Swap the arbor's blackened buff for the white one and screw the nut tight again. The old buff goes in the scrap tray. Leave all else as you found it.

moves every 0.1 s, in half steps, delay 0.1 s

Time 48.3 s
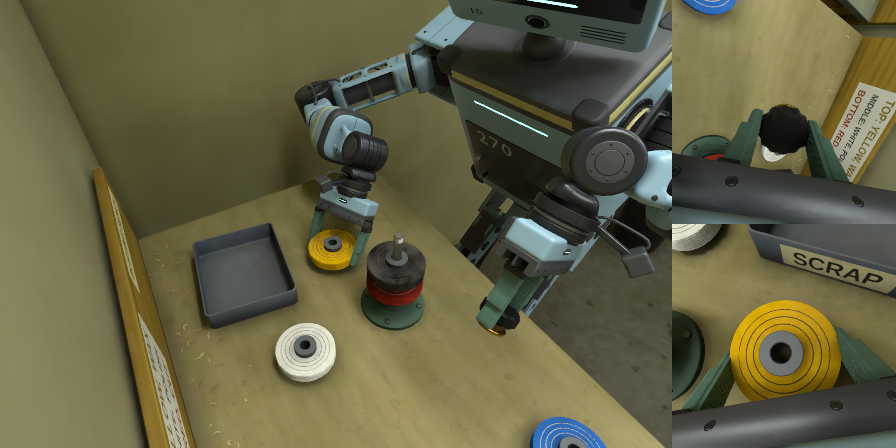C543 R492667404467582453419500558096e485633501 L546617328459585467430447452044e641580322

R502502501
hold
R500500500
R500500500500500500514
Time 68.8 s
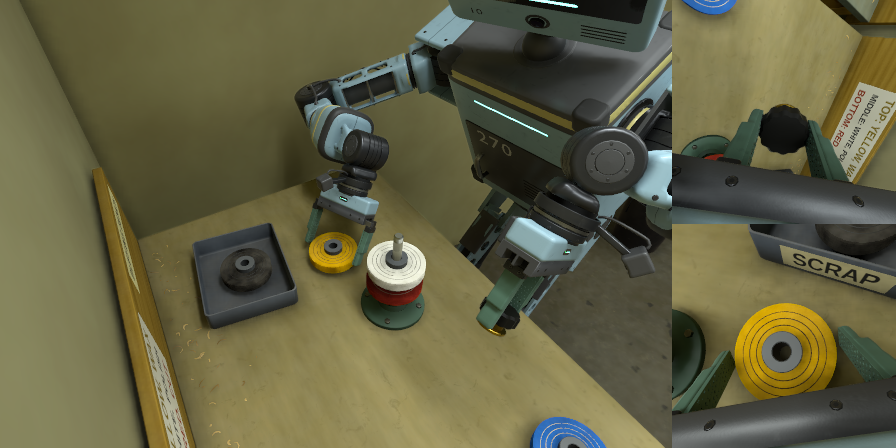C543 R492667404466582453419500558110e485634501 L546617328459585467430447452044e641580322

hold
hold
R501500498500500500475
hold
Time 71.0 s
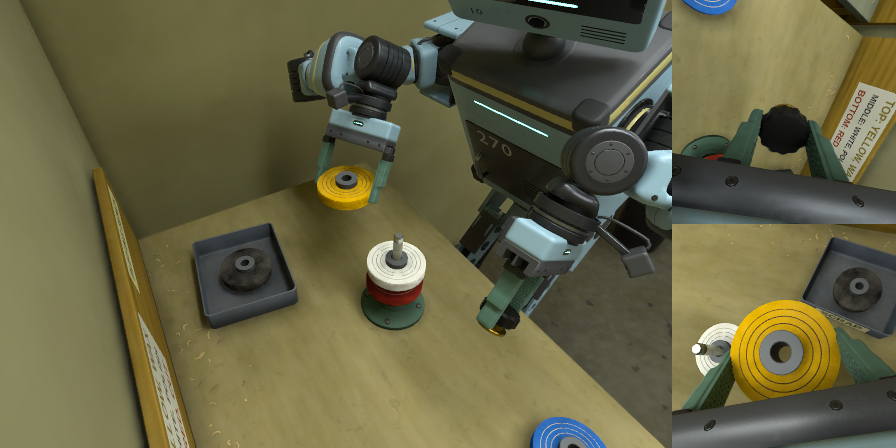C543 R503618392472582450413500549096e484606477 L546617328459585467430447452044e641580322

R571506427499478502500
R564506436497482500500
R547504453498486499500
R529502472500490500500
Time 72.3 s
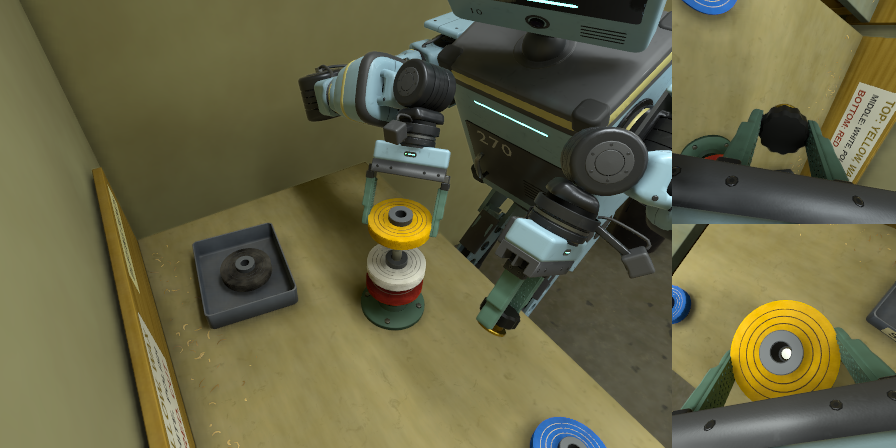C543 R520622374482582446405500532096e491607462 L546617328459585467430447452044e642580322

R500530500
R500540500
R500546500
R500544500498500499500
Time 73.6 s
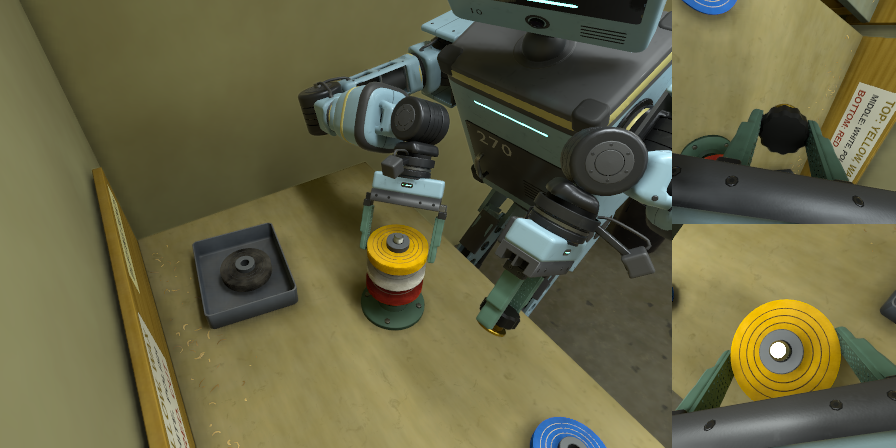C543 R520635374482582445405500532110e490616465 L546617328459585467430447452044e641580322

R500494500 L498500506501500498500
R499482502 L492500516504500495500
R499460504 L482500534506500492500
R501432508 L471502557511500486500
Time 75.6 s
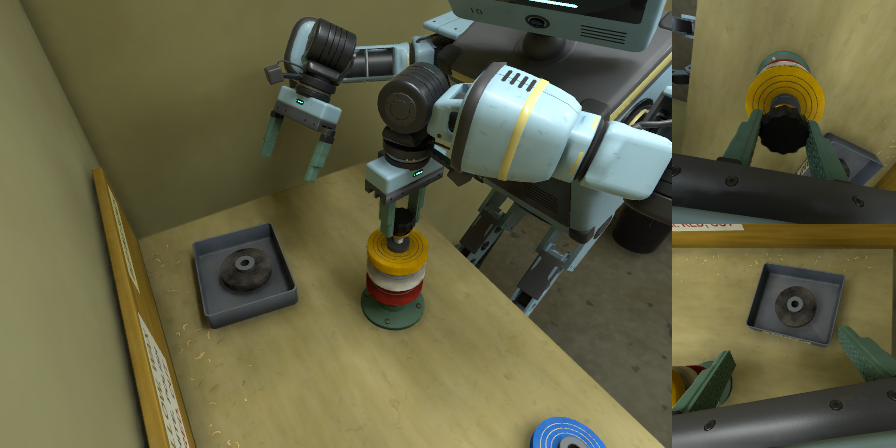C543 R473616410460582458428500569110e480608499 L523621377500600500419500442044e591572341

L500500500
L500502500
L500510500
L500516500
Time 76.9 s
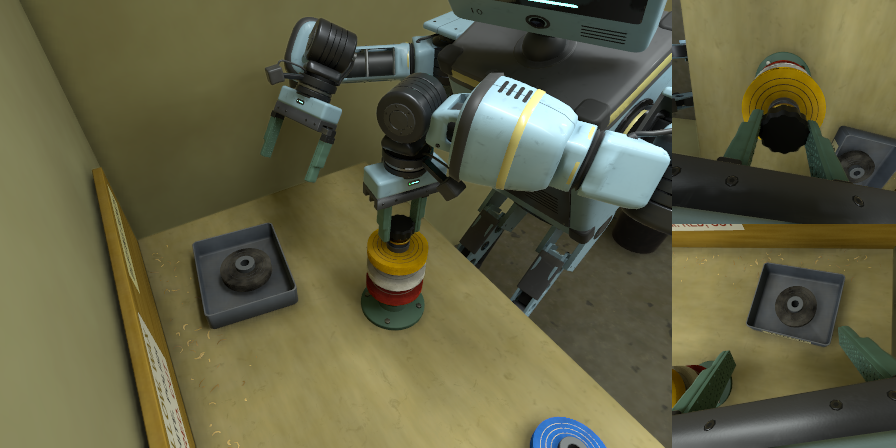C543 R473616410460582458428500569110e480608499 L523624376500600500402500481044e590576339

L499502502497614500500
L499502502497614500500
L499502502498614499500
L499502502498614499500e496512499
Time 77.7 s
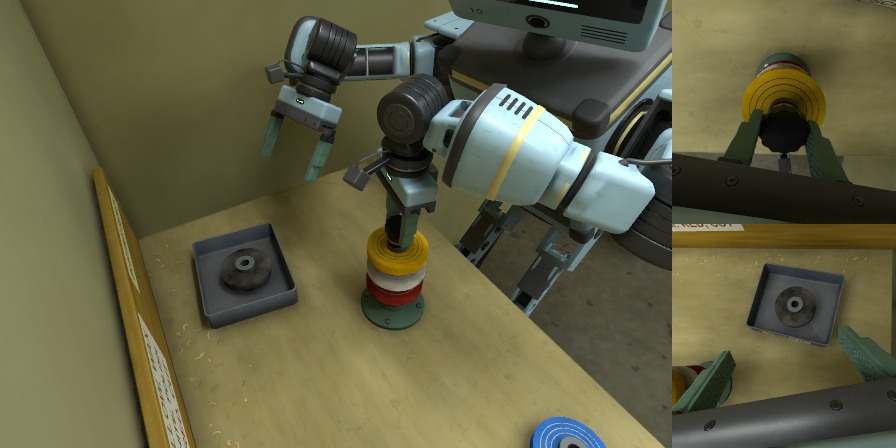C543 R473616410460582458428500569110e480606500 L523625376500600501491499600044e588584338

L499502502497614500500
L499502502497614500500
L499500502497614500500
L499500502497614500500
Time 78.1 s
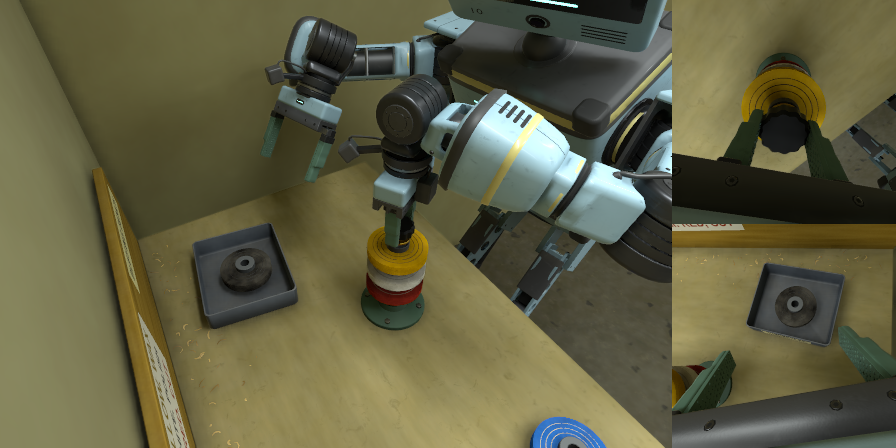C543 R473616410460582458428500569110e480607500 L523625376500600501568499573044e587587337

L499500502497614500500
L499500502497614500500
L499500502499614502500e496504502
L499498502499612502500
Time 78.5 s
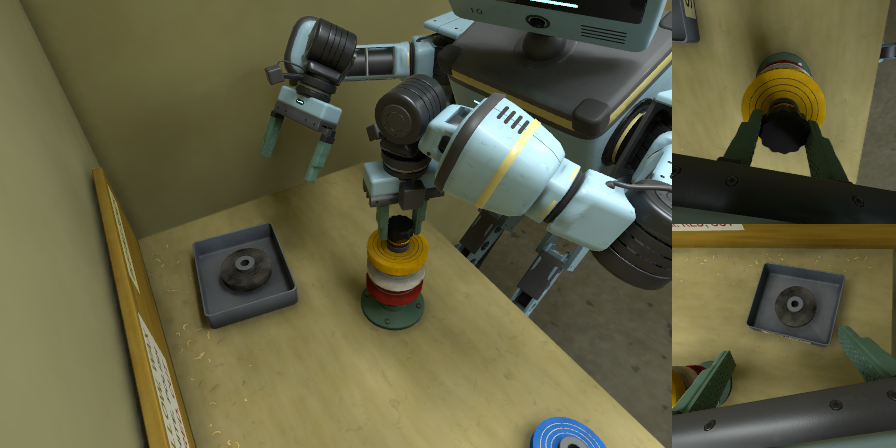C543 R473616410460582458428500569110e480607500 L523625376501600501600499498044e586590338

L499498502499612502500e504486501
L499496502499614502500
L499496502499614502500
L499494502499612502500
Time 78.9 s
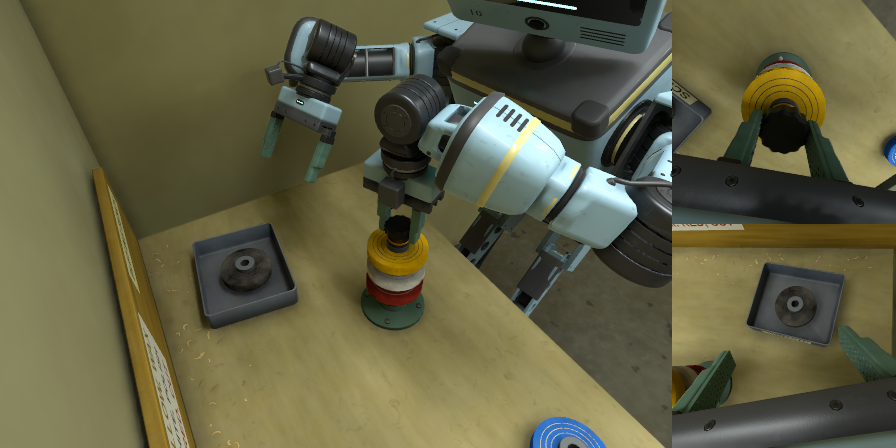C543 R473616410460582458428500569110e480607500 L523625376501600500566500425044e586589338

L499494502499612502500e500500500
L499492502499606502500
L499492502499566502500
L499492502499524502500
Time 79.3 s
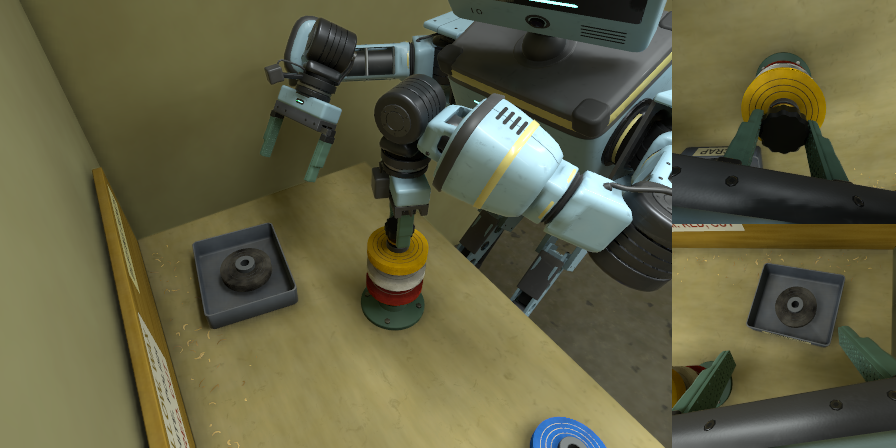C543 R473616410460582458428500569110e480607500 L523625376501600500495500400044e586590338

hold
hold
L500498500500500500500
hold
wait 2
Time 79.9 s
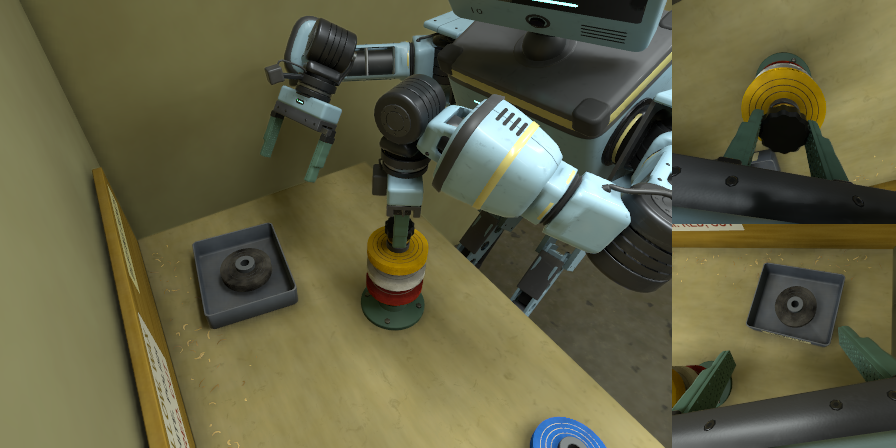C543 R473616410460582458428500569110e480606500 L523625376501600500490500401044e586591338

L500500500
hold
hold
hold
L500500500500500500512
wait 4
L500498500499470502500e507478501
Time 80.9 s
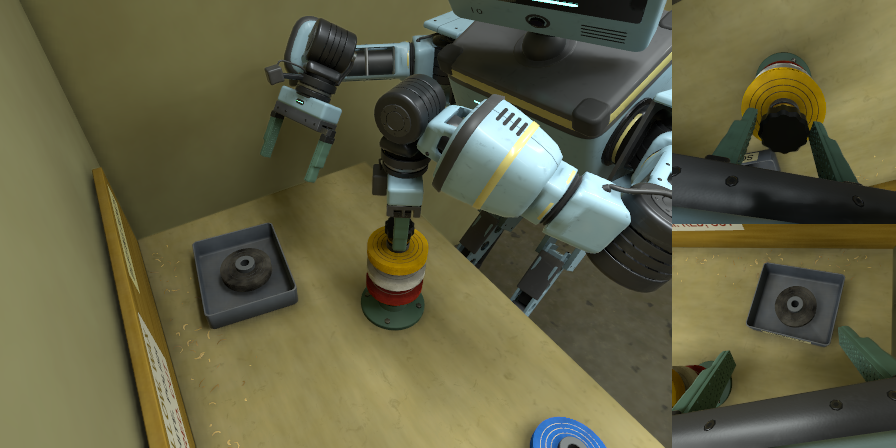C543 R473616410460582458428500569110e480607500 L523625376501600500490500401056e586591338

L499494502499426502500e512462502
L500492503500398503500
L499496502502390501500
L501504498503388500500
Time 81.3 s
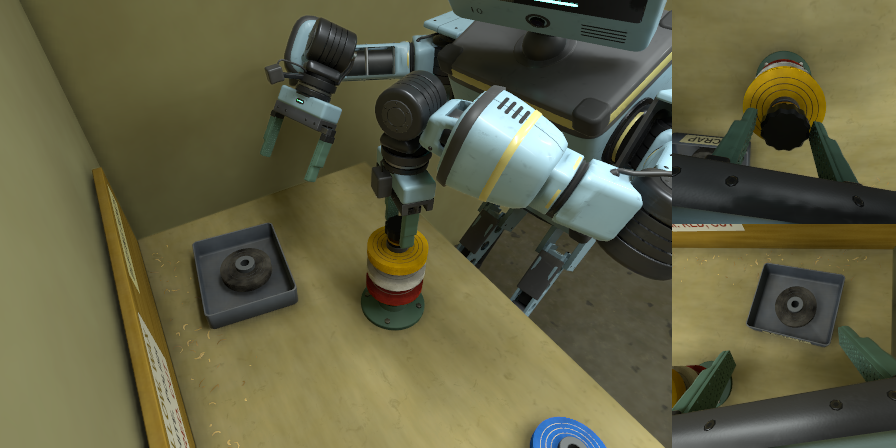C543 R473616411460582458428500569110e480606500 L523624377500600500544500410056e587585338

L500500500502388501500e507482501
L500500500500386500500
L500500500500386500500
L500500500500388500500
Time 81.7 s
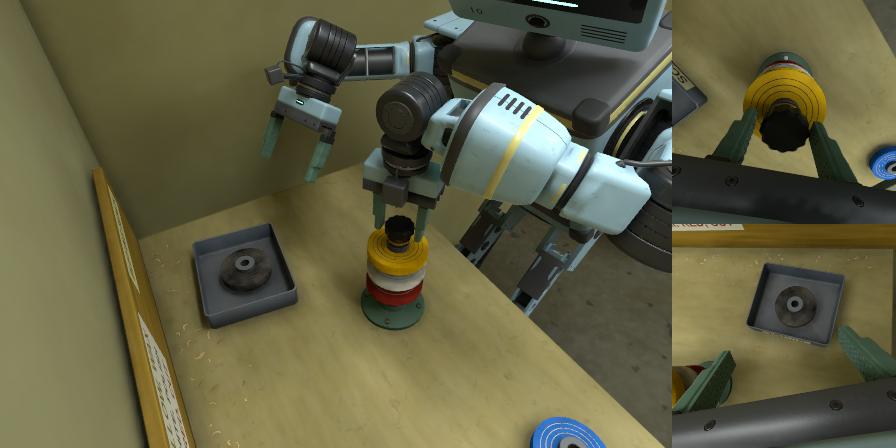C543 R473616410460582458428500569110e480606500 L522624377500600500596500473056e588582338

L500500500502388501500
L500500500502388501500e509480502
L500500500502388501500
L500500500500388500500
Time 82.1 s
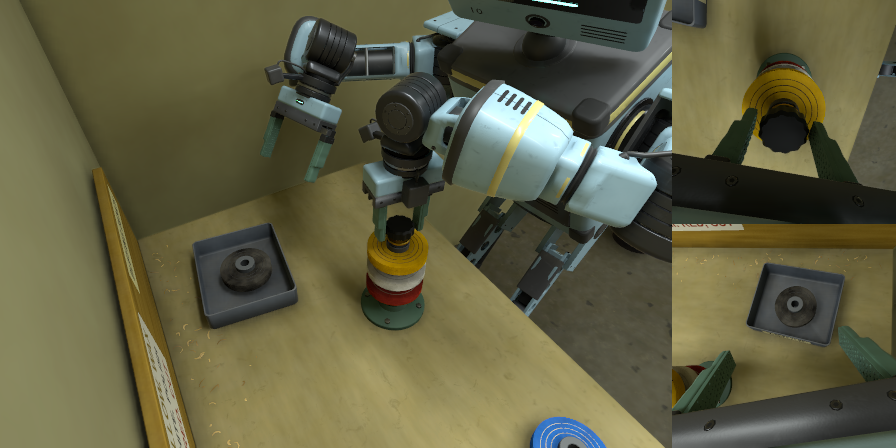C543 R473616410460582458428500569110e480607500 L522624376500600500585500553056e590578339

L500500500500388500500
L500500500502388501500e508474506
L500500500502388501500
R500500500 L500500500500388500500e501488506
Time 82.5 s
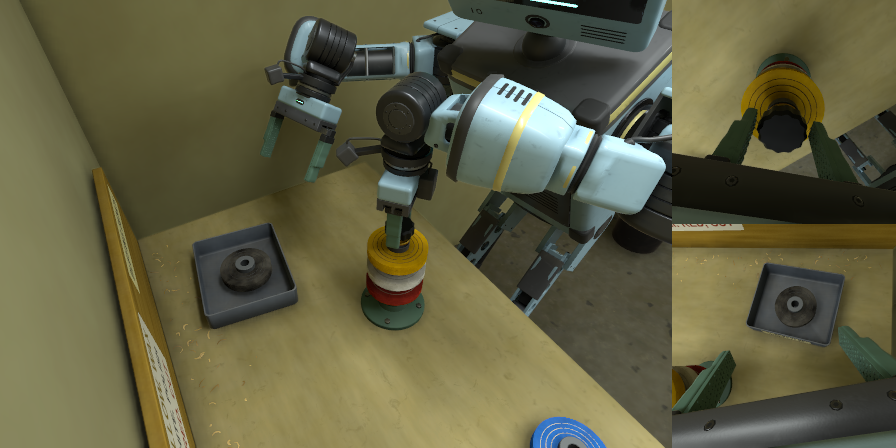C543 R473616410460582458428500569110e480606500 L522624376500600501517500599056e591574340

L500502500500390500500
L498500499500392500500
L500498500502390501500
L502500501502388501500
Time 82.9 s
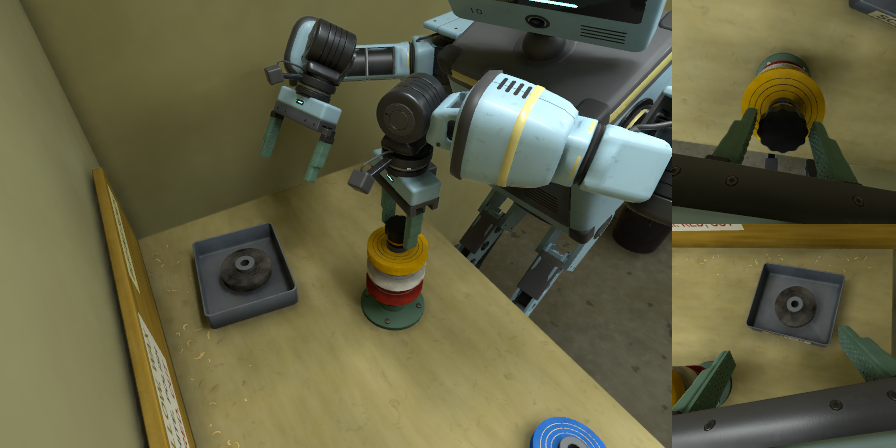C543 R473616410460582458428500569110e480607500 L522624376500600500440500580056e591571341

L500502500500388500500
L500502500500388500500e504472514
L499500502500388500500
L500498500500414500500
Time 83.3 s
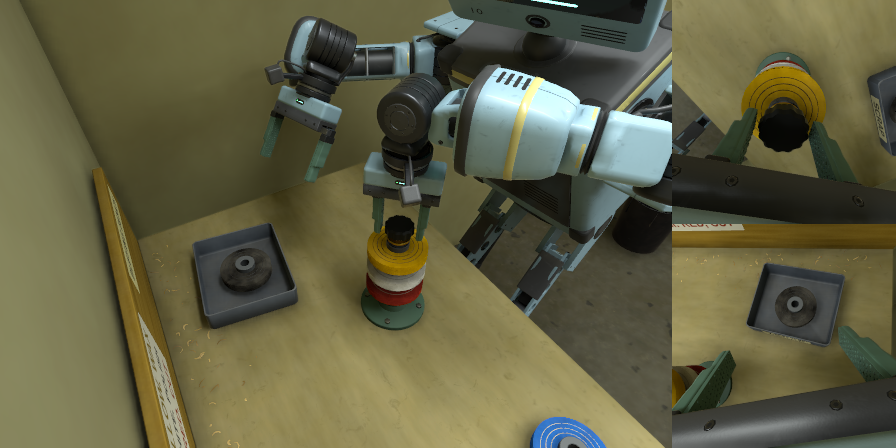C543 R473616410460582458428500569110e480606500 L522625376500600500400500509056e592566344

L500500500500458500500
hold
hold
L500500500500500500478
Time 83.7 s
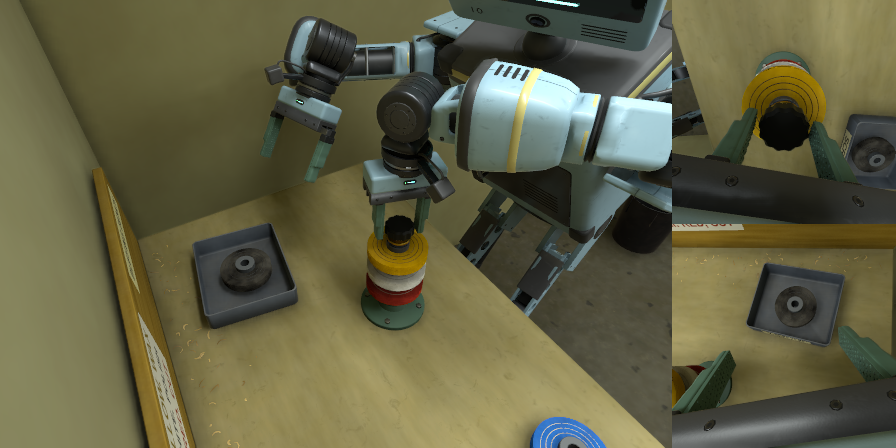C543 R473616410460582458428500569110e480606500 L522625377500600500402500480056e593565344

hold
hold
hold
L498500499500526500500
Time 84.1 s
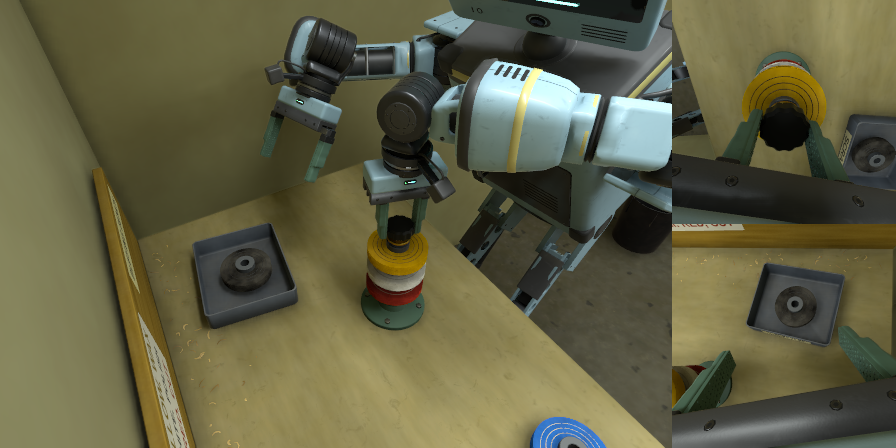C543 R473616410460582458428500569110e480606500 L522625377500600500402500479045e593565344

L498500499500570500500
L498500499500600500500
L498500499500612500500e496522489
L498500499500614500500
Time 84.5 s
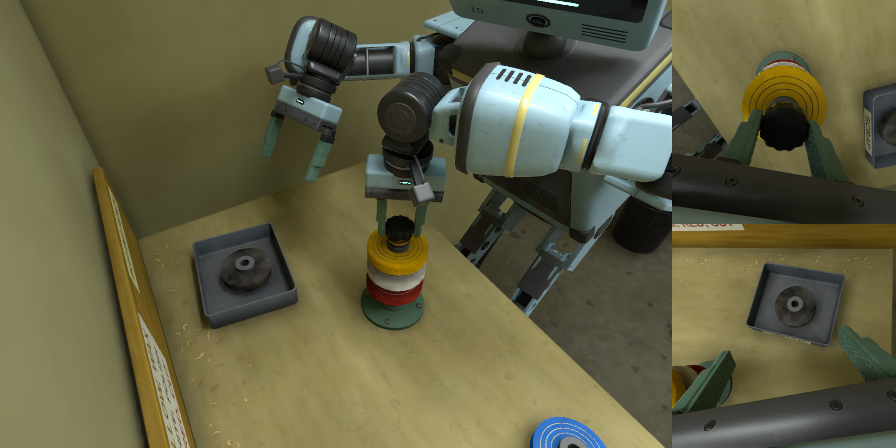C543 R473616410460582458428500569110e480606500 L523625377500600500405500532045e592569342

L498500499498614499500
L497500500498614499500
L496500499498614499500e494518495
L496502499497614500500
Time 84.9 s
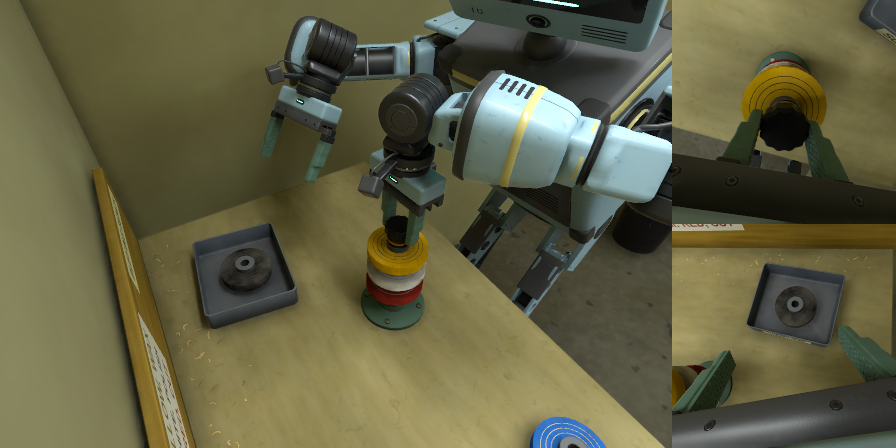C543 R473616410460582458428500569110e480606500 L523625376500600501461499592045e591574340

L496502502497614500500
L496502502497614500500
L496502502497614500500
L495502503497614500500
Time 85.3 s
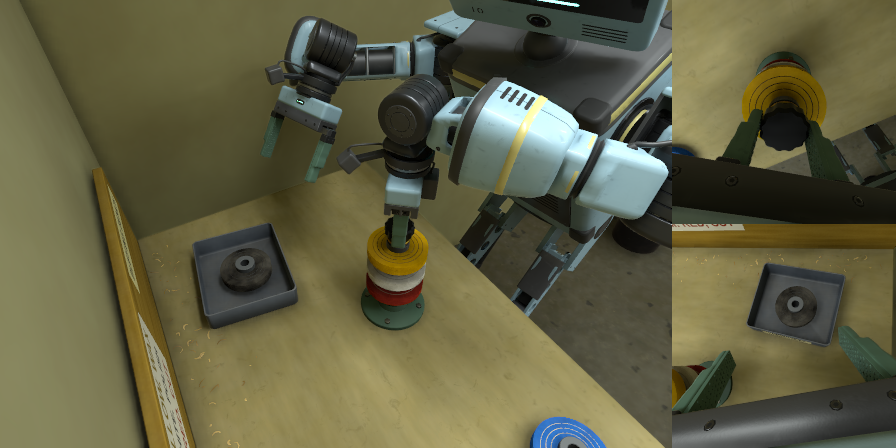C543 R473616410460582458428500569110e480606500 L523625376500600501542499591045e590579338

L496502505497614500500e494510501
L496502505499614502500
L496502505499614502500
L498502506499616502500
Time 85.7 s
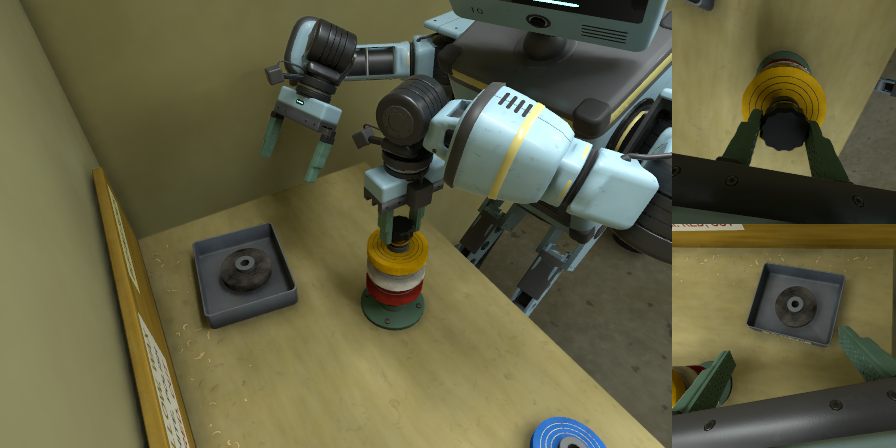C543 R473616410460582458428500569110e480606500 L523625376501600501595499530045e589582338

L498502506499614502500
L499502507499614502500
L501502506499616502500e496512499
L501502506500616500500
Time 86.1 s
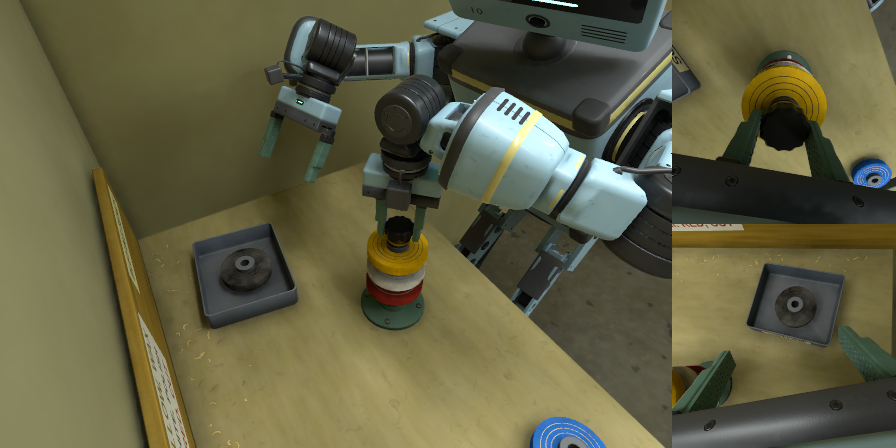C543 R473616410460582458428500569110e480606500 L522625376501600500586499450045e587585338

L501502506500614500500
L502502504500614500500
L502502504500614500500
L503502503498590499500e501504498
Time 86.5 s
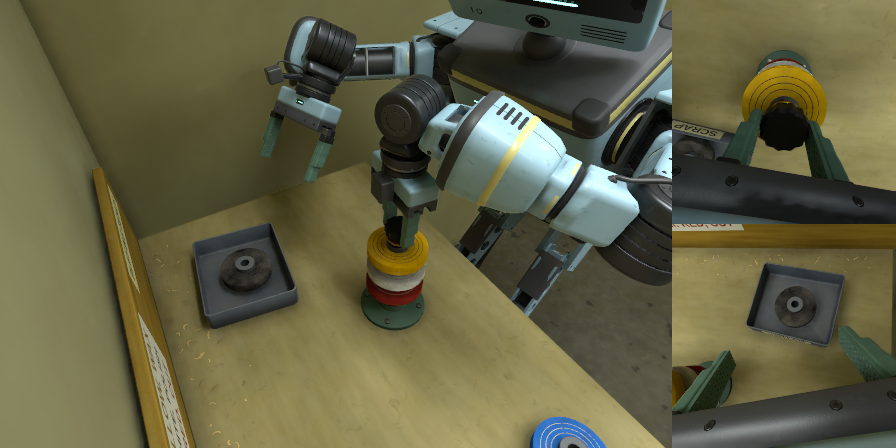C543 R473616410460582458428500569110e480606500 L522625376500600500520500402045e587589338

L503502503498544499500
hold
hold
L503502503498502499500
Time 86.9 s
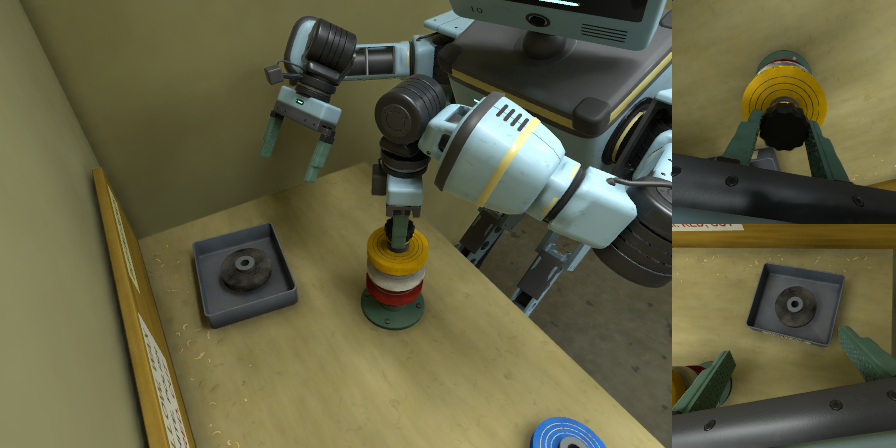C543 R473616410460582458428500569110e480606500 L522625376500600500491500400045e587588338

hold
hold
L500500500500500500500
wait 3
L500500500500500500511
hold
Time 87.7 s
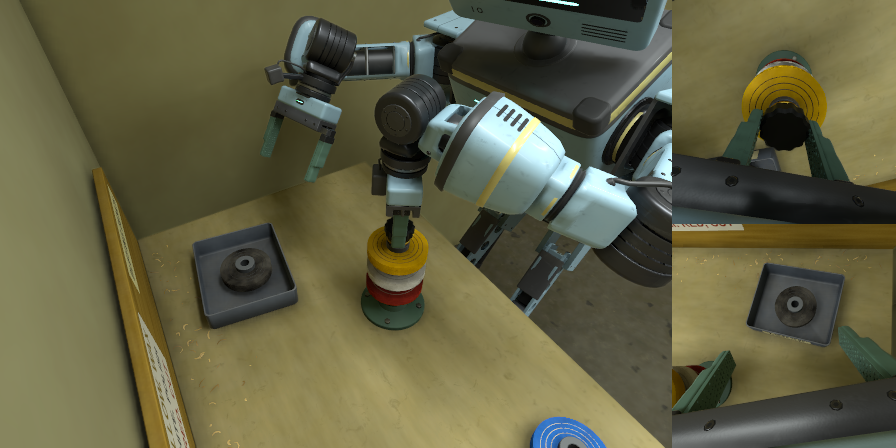C543 R473616410460582458428500569110e480606500 L522625376500600500490500400045e587588338

hold
hold
L502500501500484500500
L502500501500442500500e509470502
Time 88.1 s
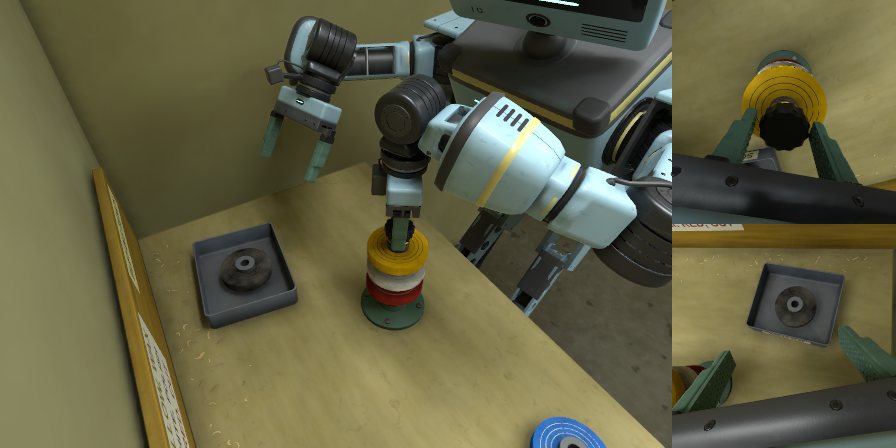C543 R473616410460582458428500569110e480606500 L522625376500600500492500400056e587588338

L502500501500404500500
L502500501500388500500
L500502500500388500500e506482502
L500500500502388501500
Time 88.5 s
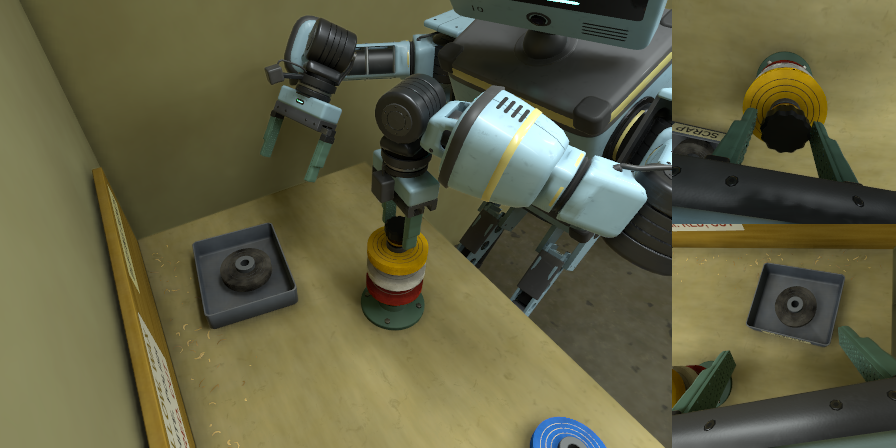C543 R473616410460582458428500569110e480606500 L522625377501600500557500418056e588582338

L500498500502388501500
L501500498500388500500
L500500500500388500500e506478505
L500500500502388501500
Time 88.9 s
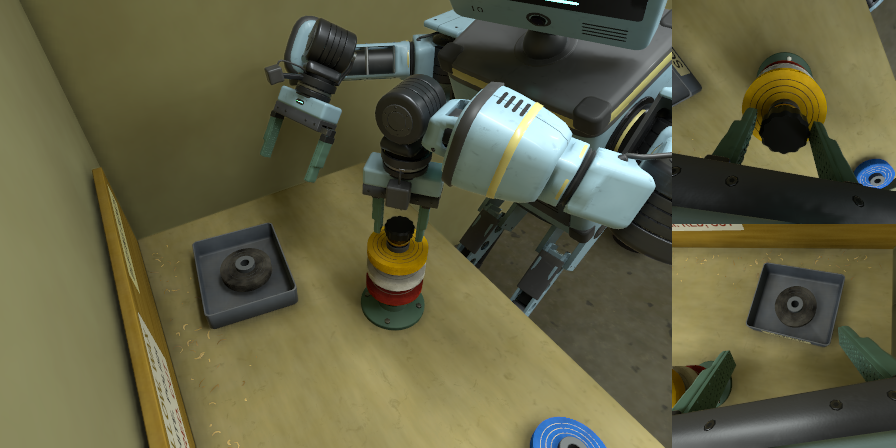C543 R473616410460582458428500569110e480606500 L523625376501600500599499487056e589579339

L500498500502388501500
L500498500502388501500
L500500500500388500500e505478507
L500500500500390500500
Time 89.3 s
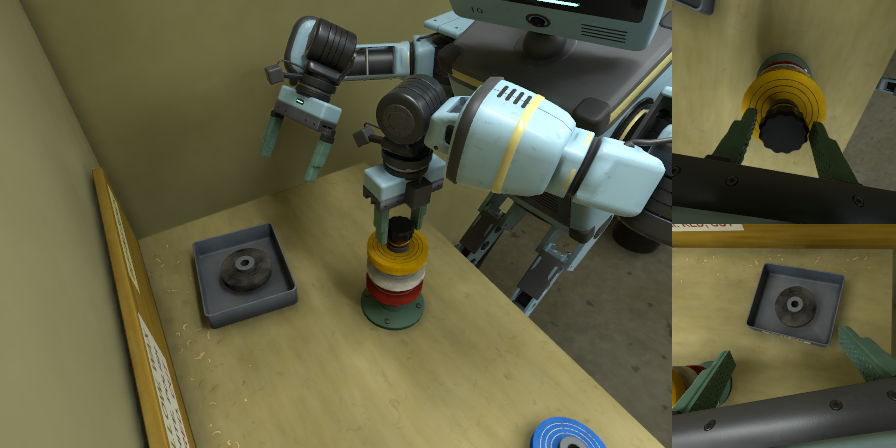C543 R473616410460582458428500569110e480606500 L523625376500600501576500565056e590575340

L499500502500392500500
L500502500502390501500
L500500500502388501500
L500500500500388500500
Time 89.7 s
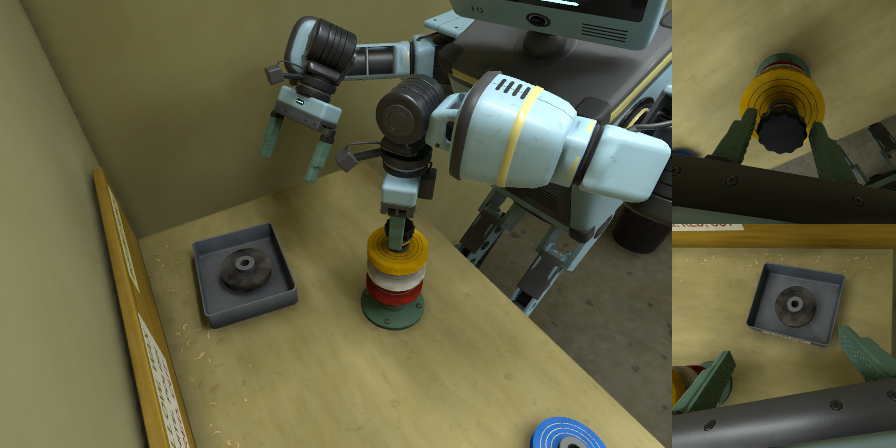C543 R473616410460582458428500569110e480606500 L522625376500600500504500600056e592571341

L499500502500388500500
L500500500500388500500
L500500500502388501500
L500498500502388501500e506472515
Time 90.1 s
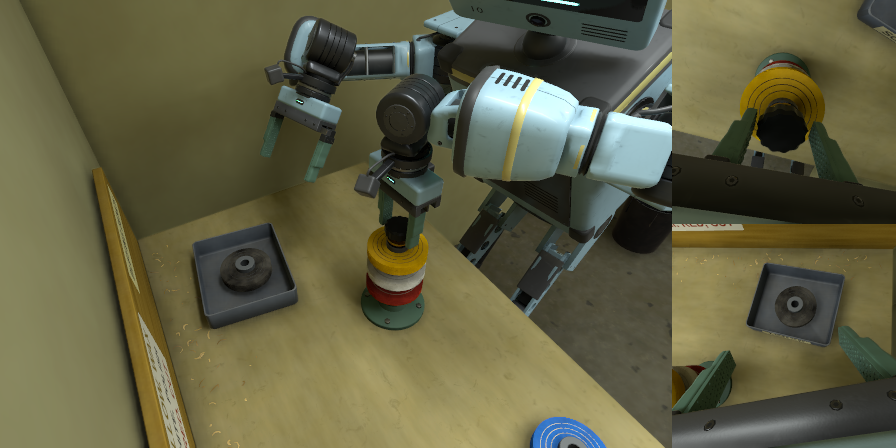C543 R473616410460582458428500569110e480606500 L522625377500600500429500570056e592567343

L500498500500388500500
L500498500500388500500
L500500500500402500500
L500502500500442500500
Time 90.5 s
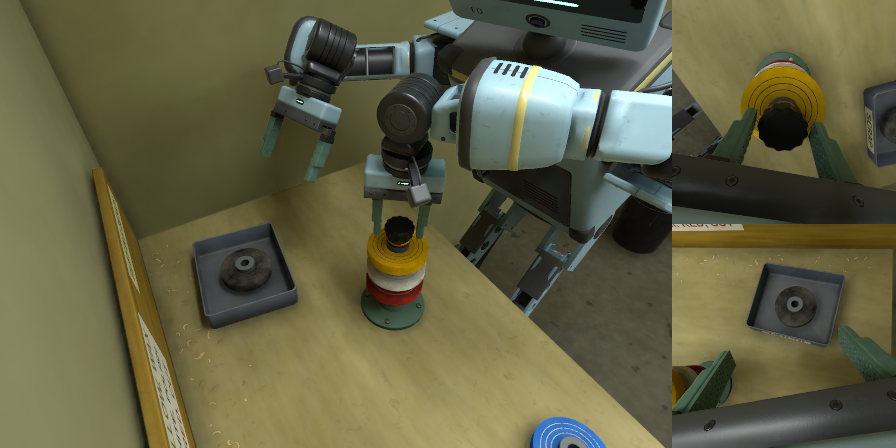C543 R473616411460582458428500569110e480606500 L522625377500600500400500496056e593562346

L500500500
hold
L500500500500502500478
hold
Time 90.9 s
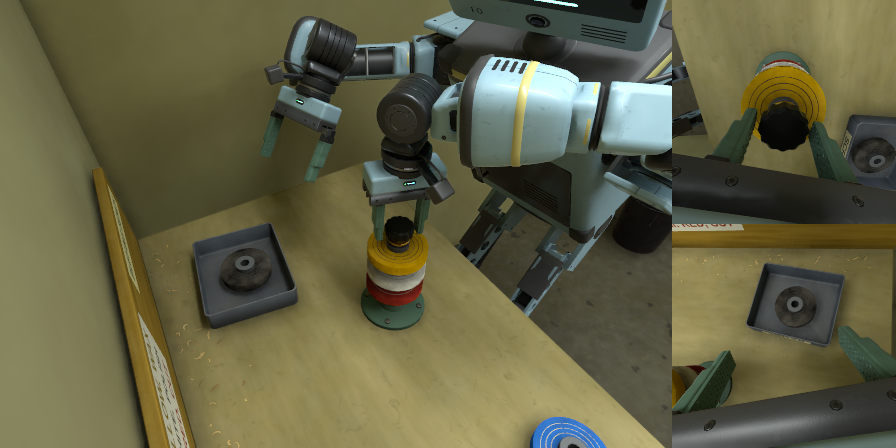C543 R473616410460582458428500569110e480606500 L522625377500600500402500480056e593561347

hold
hold
L498500499500514500500
L498500499500554500500
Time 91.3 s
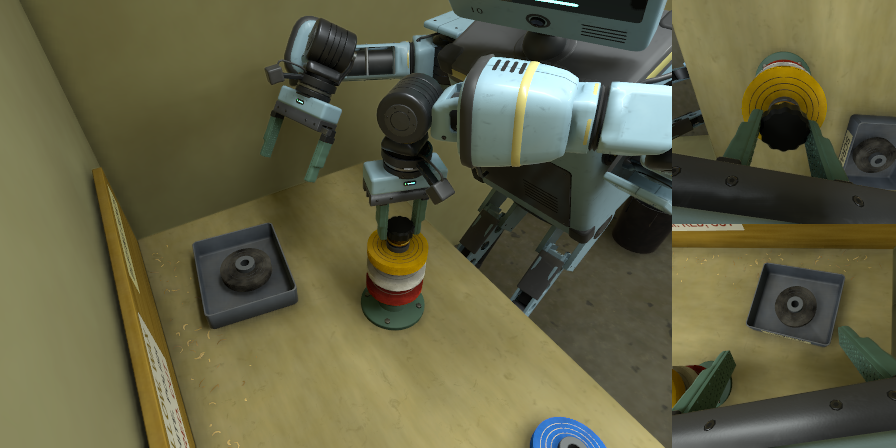C543 R473616410460582458428500569110e480606500 L523625377500600500402500481044e593562346

L498500499500594500500e499518486
L498500499500610500500
L498500499500614500500
L497500500500614500500
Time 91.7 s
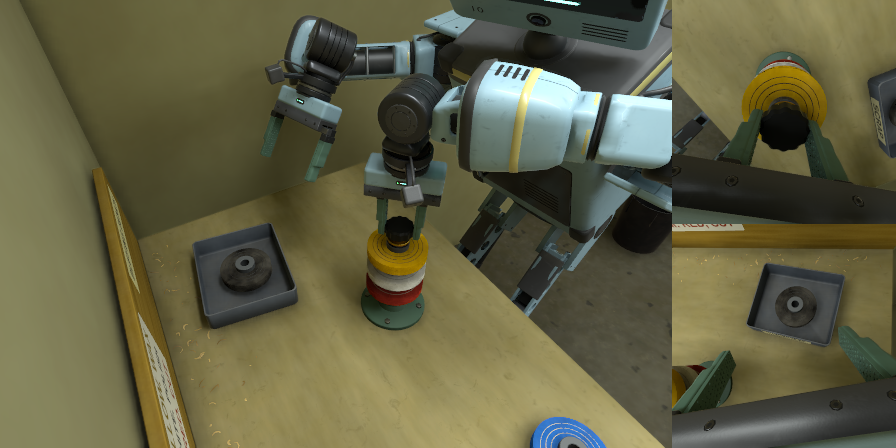C543 R473616410460582458428500569110e480606500 L523625377500600500411500546044e593566343

L496500499498614499500
L496500499498612499500e496520492
L494500501497614500500
L494500501497614500500
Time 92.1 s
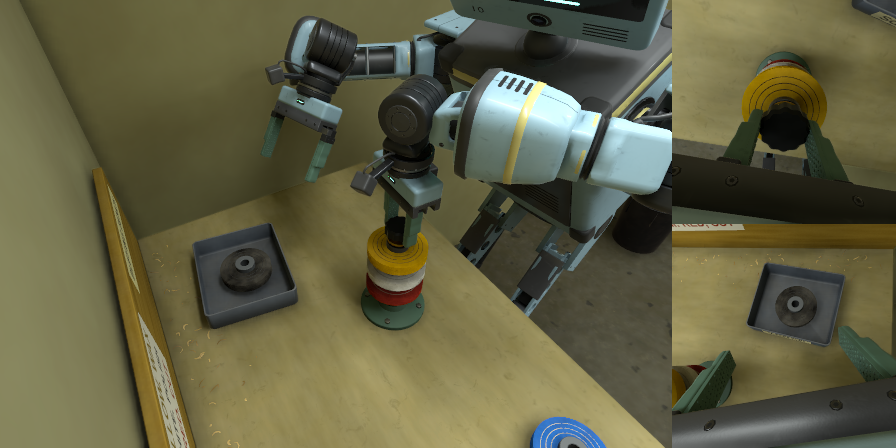C543 R473616410460582458428500569110e480606500 L523625376500600501474499597044e592572341

L496500502498614499500
L496500502498614499500e493518496
L495502503499614502500
L495502503499614502500
